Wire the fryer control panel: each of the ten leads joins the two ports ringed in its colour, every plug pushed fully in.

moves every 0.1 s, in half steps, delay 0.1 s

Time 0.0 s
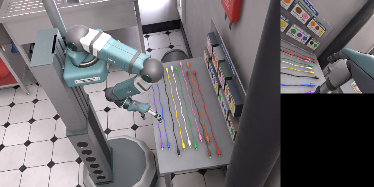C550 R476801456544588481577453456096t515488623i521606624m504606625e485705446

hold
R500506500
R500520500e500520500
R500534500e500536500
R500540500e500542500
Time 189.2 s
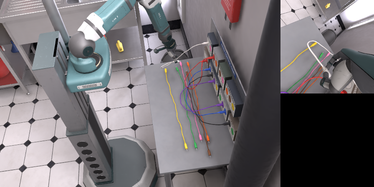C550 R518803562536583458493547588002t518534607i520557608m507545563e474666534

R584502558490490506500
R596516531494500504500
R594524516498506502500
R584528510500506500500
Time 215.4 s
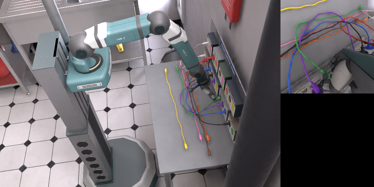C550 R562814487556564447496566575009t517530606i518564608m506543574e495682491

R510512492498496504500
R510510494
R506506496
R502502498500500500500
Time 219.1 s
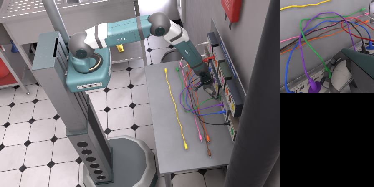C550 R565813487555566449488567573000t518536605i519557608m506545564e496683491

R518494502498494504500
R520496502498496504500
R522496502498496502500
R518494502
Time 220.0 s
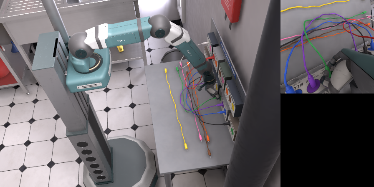C550 R566813487555567450481568571000t520537605i518558608m506545563e496686491

R500500500t500496501i500503500
Rt499494502i499505500m500500501
R494498500t498494502i499505499m500499505
R472486508500498502500t498497500m500500506
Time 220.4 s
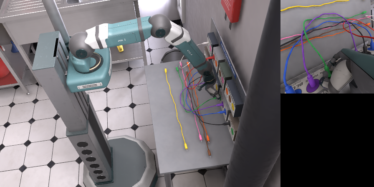C550 R567813487555567450481568571005t520533606i518561608m506545563e496685491

R446472518i500501500m500500506
R424464526504502500500m500500506
R410464528506510498500
R400466527510518496500m500500503
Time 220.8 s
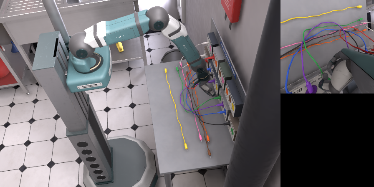C550 R556808491555568451481567571010t518530606i518565608m506544571e494675493

R392468527512524496500
R386470527514528498500m500500501
R386470529516528498500
R386472531516526498500
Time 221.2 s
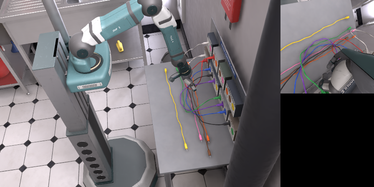C550 R530800498547571448498560580009t518530606i518564608m506544574e486657499

R386474533518526498500
R388476539522528498500
R390478543524530498500
R394484551528534500500
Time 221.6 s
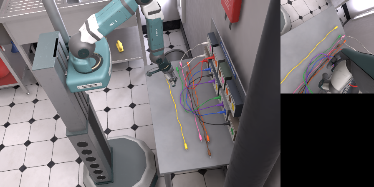C550 R505795505539578451517547587009t518530606i518564608m506544574e480650507

R402492561534536502500
R420504564536538504500
R438514568538538506500
R460522568538540508500
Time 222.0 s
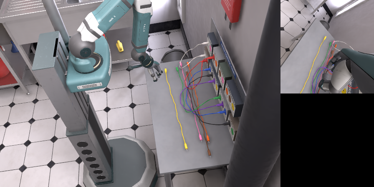C550 R487794516527588461538528588009t518530606i518564608m506544574e477651516

R478528568538540510500
R498536566536540512500
R512542566536540512500
R524546564536542512500
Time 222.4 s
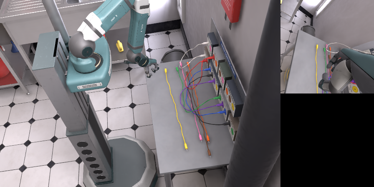C550 R481800531512597481562508578009t518530606i518564608m506544574e476659527

R536548562534542512500
R548552562534542512500
R556556560534542512500
R562560560534542512500
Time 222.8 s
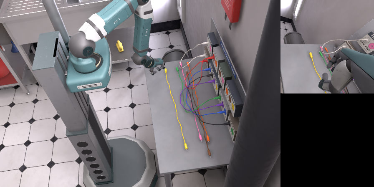C550 R488811546500600505583497555009t518530606i518564608m506544574e478672533

R568562560534542512500
R572562560534540514500
R572560558534538514500
R562552548530532510500
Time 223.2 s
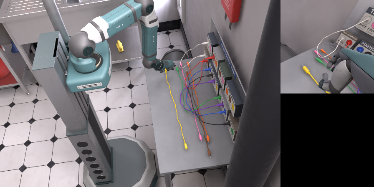C550 R503824561495595531597496526009t518530606i518564608m506544574e480688535

R546540534524526508500
R526522516514514504500
hold
hold
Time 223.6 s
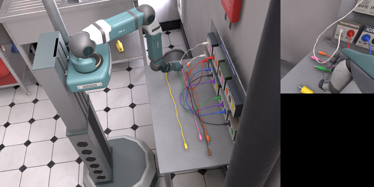C550 R513833570496588548600500507009t518530606i518564608m506544574e480701535

R502498498500500500500
hold
R502500502
R512508512
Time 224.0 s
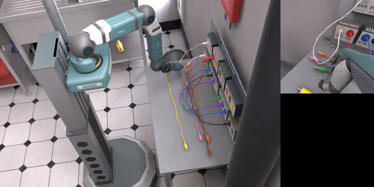C550 R513833569497588548600500507009t518530606i518564608m506544574e480701534

R522516522
R522520522
R518522516
R510520508
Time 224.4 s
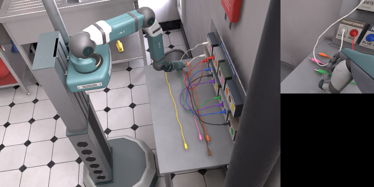C550 R517836574496588548600500507009t518530606i518564608m506544574e479706535

R504520502
R502518500
R500516498
R500510500
